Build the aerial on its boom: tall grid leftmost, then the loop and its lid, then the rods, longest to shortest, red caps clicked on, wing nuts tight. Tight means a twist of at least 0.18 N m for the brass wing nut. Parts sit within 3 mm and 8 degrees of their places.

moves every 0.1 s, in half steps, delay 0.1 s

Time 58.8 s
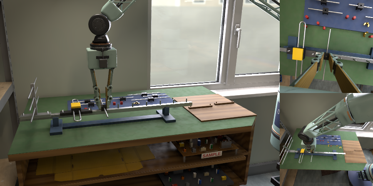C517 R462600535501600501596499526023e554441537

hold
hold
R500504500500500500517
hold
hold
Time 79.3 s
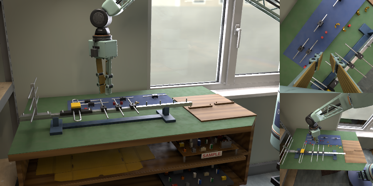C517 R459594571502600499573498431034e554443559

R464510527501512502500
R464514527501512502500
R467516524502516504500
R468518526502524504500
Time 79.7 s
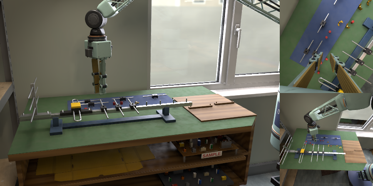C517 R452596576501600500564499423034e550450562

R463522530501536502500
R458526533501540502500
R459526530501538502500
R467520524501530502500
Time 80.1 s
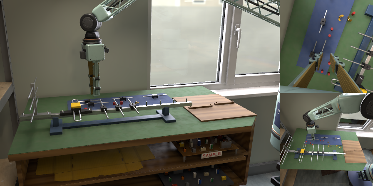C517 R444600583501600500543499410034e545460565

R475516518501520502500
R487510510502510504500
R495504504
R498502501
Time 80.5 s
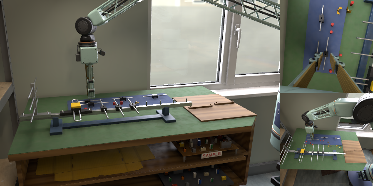C517 R438604587501600500527499404034e542468567

hold
R500502500500500500500
hold
hold
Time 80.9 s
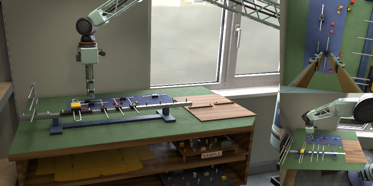C517 R438604587500600500527500404034e542468567

R500510500
R500524500
R500538500
R498542501
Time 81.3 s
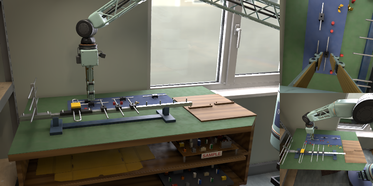C517 R438608587500600500527500404034e542469568

R498534501
R500524500
R502508499
hold
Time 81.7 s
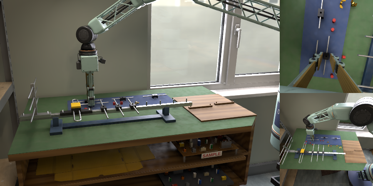C517 R438614587501600500527500404034e540474568

R500500500
hold
R500500500500500500466
hold
hold
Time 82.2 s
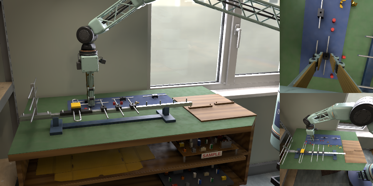C517 R438614587500600500527500404034e540474568

hold
R500498500
R500488500
R504474498
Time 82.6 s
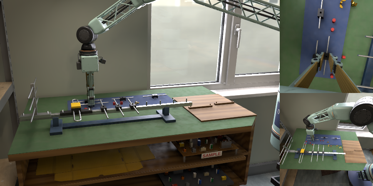C517 R438614587500600500527500404023e540474568

R513464494500496500500
R521460488500490500500
R537458481499476498500
R557456472499460498500
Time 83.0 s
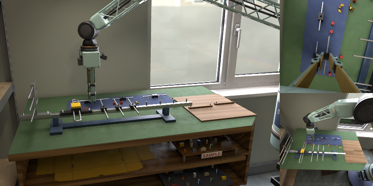C517 R440608586499600500530501405023e543466567

R580454459499444498500
R597452449501436497500
R605456445500434496500
R601464447499436494500
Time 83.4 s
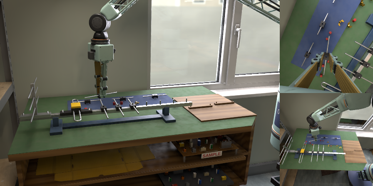C517 R456598578497600501563502423023e553445562

R599472448498436492500
R601478447498434492500
R605484445499432494500
R605488445499432494500
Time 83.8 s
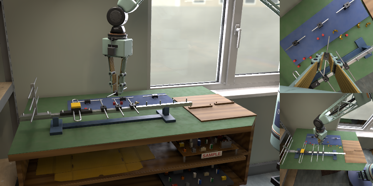C517 R477592567498600501592502461023e565427555

R600490450499438494500
R589494455499444494500
R571496463499454494500
R553496471497464495500
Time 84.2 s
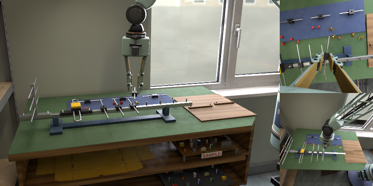C517 R498590556498600501600502506023e575414549

R535496480497474495500
R521500488498484496500
R508502494
R504504498
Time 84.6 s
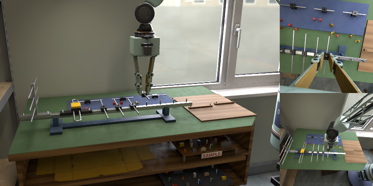C517 R507589551499600500597501526023e579410547

R500504500
R500506500
hold
hold
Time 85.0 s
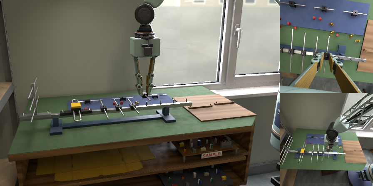C517 R507590551500600500596500526023e578411547

hold
R504506494
R510512489
R513518485
R512522488501498502500
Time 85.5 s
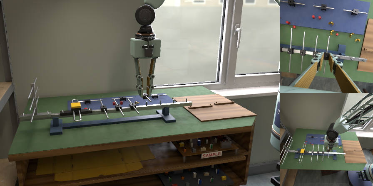C517 R508591550500600500596500526023e578411546

R507526492
R505528496500500500500
R501528497
R499528498
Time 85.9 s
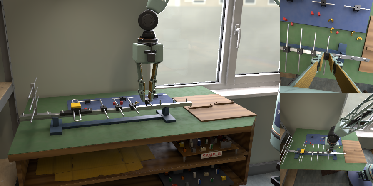C517 R510596548500600500596500527023e576413545

R500522500
R500514500
R500506500
hold
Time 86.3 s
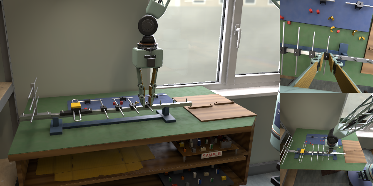C517 R510601548500600500596500527023e573416545

hold
R500504500500500500517
hold
hold
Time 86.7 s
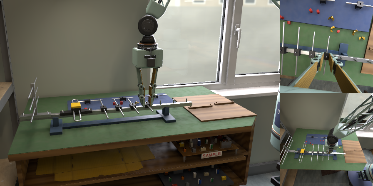C517 R510601548500600500596500527023e573416545

hold
hold
hold
R500492500
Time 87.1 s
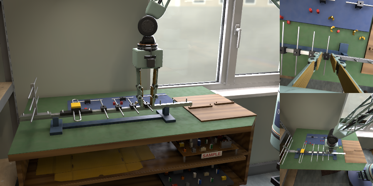C517 R510601548500600500596500527040e573417545

R498480501
R493468503
R486458508500502500500
R473460517500512500500
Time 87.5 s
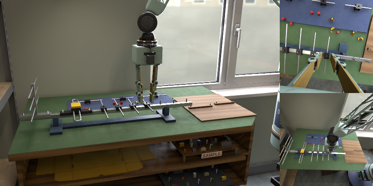C517 R509597548500600500596500527040e575414545

R458470528500528500500
R433490542500542500500
R411504556500552500500
R398510565500558500500
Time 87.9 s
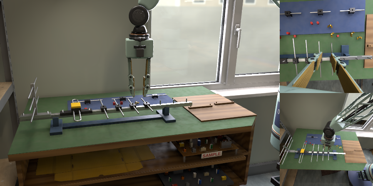C517 R501591554500600500600500509040e575415548

R392514567501560502500
R392512567502562504500
R392514567502562504500
R392518567502560504500
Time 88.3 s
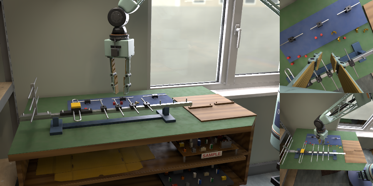C517 R476593569502600500592498461040e564428556

R392522567503560505500
R394524566503560505500
R396526565503558505500
R399530564503554505500
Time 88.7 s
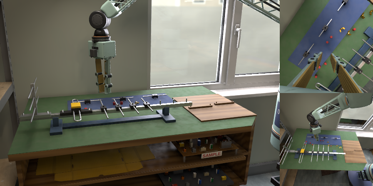C517 R454597583503600499566498425040e552447565

R409528557503550505500
R422524547503544507500
R438520537503534507500
R456514529503524505500
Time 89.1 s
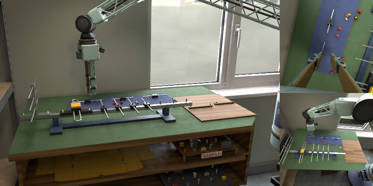C517 R437602594502600499537498407040e542470571

R470510520503516505500
R483508510502508504500
R492504502502504504500
R497504499
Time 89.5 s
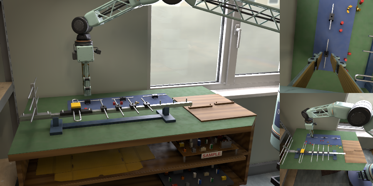C517 R431604598501600500527499404040e539480574

hold
hold
hold
R500512500
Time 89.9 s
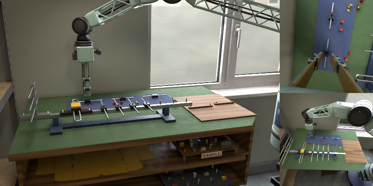C517 R431604598500600500527500404040e539479573

R500526500
R500540500
R500544500500502500500
R498536501
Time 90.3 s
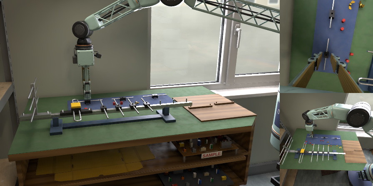C517 R431610598500600500527500404040e539482574

R498522501
R500506500
hold
hold
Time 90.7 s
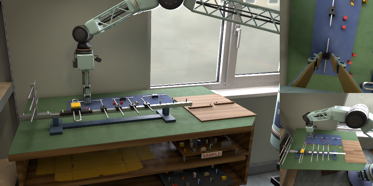C517 R431614598500600500526500403040e538485574

hold
R500500500500500500460
hold
hold
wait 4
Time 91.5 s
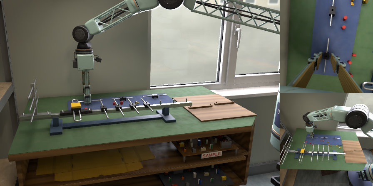C517 R431614598500600500526500403037e538485574

hold
hold
hold
R502494499
R504482498
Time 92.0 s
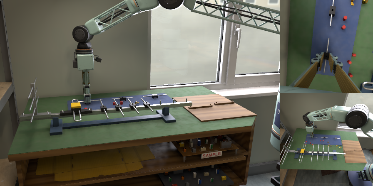C517 R431614598500600500526500403023e538485574

R511468495500496500500
R524458489500490500500
R545456479500478500500
R571458467499464498500
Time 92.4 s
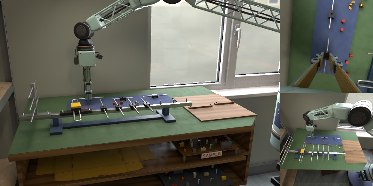C517 R433609597500600500529500404023e540477573

R593460457499452498500
R608460453500446496500
R615460449500444496500
R615464447499444494500
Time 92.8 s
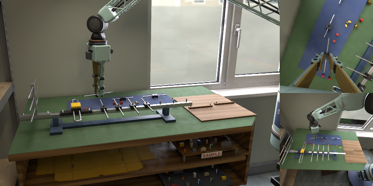C517 R448601590497600501554502416023e550451568

R615468447498446492500
R615476447498446492500
R615482447498446492500
R615484447498444492500
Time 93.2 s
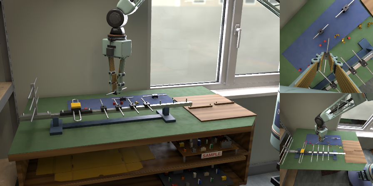C517 R476594577497600501585503448023e564429562

R615486447499444494500
R616488447499442494500
R611490449499444494500
R602492453498450492500
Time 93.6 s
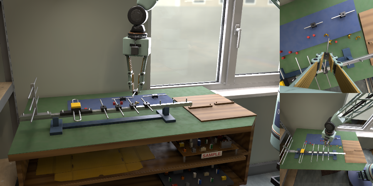C517 R500591566497600501599503487023e576414555

R585494461498458492500
R567496469499466494500
R549498477497476495500
R531498486498484496500
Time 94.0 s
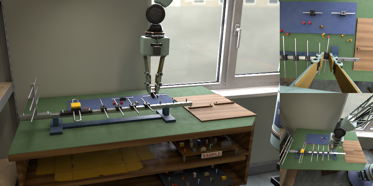C517 R519589558498600501598502519023e584406550

R514500492498490496500
R503502497
R500506500
R498506501
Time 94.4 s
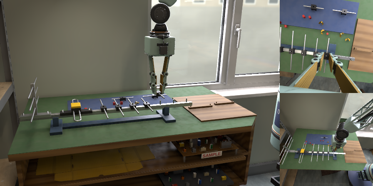C517 R524589555500600500596500527023e586404549

R500504500
hold
hold
hold
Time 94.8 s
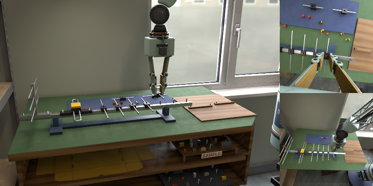C517 R524590556500600500596500527023e585405550

R504506494
R509512487
R515518484501500502500
R514522487
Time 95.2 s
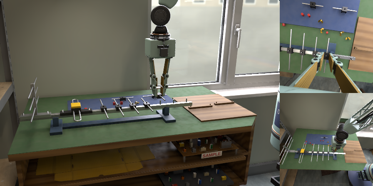C517 R525591554500600500596500527023e585405549

R509526491
R503528497
R500528500
R500526500
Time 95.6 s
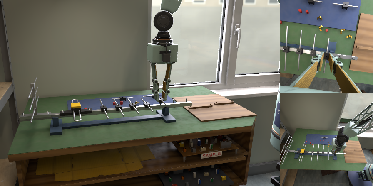C517 R527597552500600500596500527023e582407548

R499522498
R502514499
R500506500
hold
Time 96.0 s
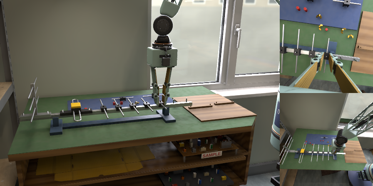C517 R527601552500600500596500527023e579410548

hold
R500504500500500500517
hold
hold
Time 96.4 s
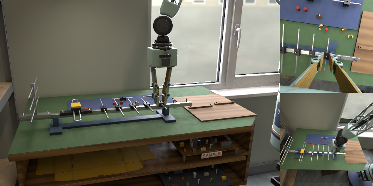C517 R527601552500600500596500527026e579410548

R500500500
hold
hold
R500492500
R499480503
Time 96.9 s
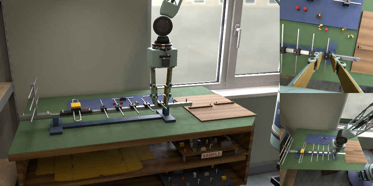C517 R527601552500600500596500527040e579411548

R499468507501502502500
R499464516500504500500
R499470527500512500500
R499480540500528500500
